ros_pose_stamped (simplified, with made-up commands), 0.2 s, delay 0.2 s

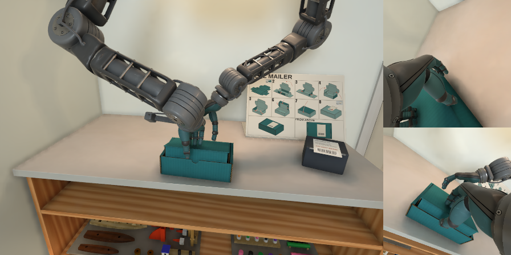R 162 -67 98, -21 0 -98, -98 4 21, 44, tips 15 17 125, 21 76 125, 4 77 125, -13 77 121. L 1 -40 68, 28 1 -96, 31 94 10, 70, tips 15 -5 125, 21 -90 125, 4 -90 125, -13 -91 122. Base. Camera 738 14 387, -92 -12 -36, -14 99 2
right_pose: {position: {x: 0.1620, y: -0.0670, z: 0.0977}, orientation: {x: 0.688, y: -0.717, z: -0.076, w: 0.076}}
right_gripper: {position: 0.0444}
right_thumb: {thumb_x: 0.0153, thumb_y: 0.0173, thumb_z: 0.1248}
right_index: {index_x: 0.0207, index_y: 0.0762, index_z: 0.1251}
right_middle: {middle_x: 0.0037, middle_y: 0.0773, middle_z: 0.1254}
right_ring: {ring_x: -0.0129, ring_y: 0.0770, ring_z: 0.1214}
left_pose: {position: {x: 0.0009, y: -0.0402, z: 0.0683}, orientation: {x: 0.164, y: 0.976, z: 0.028, w: 0.140}}
left_gripper: {position: 0.0702}
left_thumb: {thumb_x: 0.0152, thumb_y: -0.0047, thumb_z: 0.1246}
left_index: {index_x: 0.0209, index_y: -0.0898, index_z: 0.1254}
left_middle: {middle_x: 0.0045, middle_y: -0.0899, middle_z: 0.1251}
left_ring: {ring_x: -0.0125, ring_y: -0.0913, ring_z: 0.1215}
base: {forward: 0.0000, left: 0.0000, turn_left: 0.000}

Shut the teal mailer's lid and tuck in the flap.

right_pose: {position: {x: 0.1657, y: -0.0678, z: 0.0914}, orientation: {x: 0.690, y: -0.724, z: 0.018, w: -0.018}}
right_gripper: {position: 0.0436}
right_thumb: {thumb_x: 0.0155, thumb_y: 0.0173, thumb_z: 0.1249}
right_middle: {middle_x: 0.0038, middle_y: 0.0767, middle_z: 0.1254}
right_ring: {ring_x: -0.0129, ring_y: 0.0771, ring_z: 0.1214}
left_pose: {position: {x: 0.0024, y: 0.0016, z: 0.1128}, orientation: {x: 0.072, y: 0.992, z: 0.046, w: 0.090}}
left_gripper: {position: 0.0698}
left_thumb: {thumb_x: 0.0153, thumb_y: -0.0041, thumb_z: 0.1248}
left_index: {index_x: 0.0209, index_y: -0.0887, index_z: 0.1254}
left_middle: {middle_x: 0.0045, middle_y: -0.0894, middle_z: 0.1251}
left_ring: {ring_x: -0.0125, ring_y: -0.0903, ring_z: 0.1215}
base: {forward: 0.0000, left: -0.0001, turn_left: 0.000}
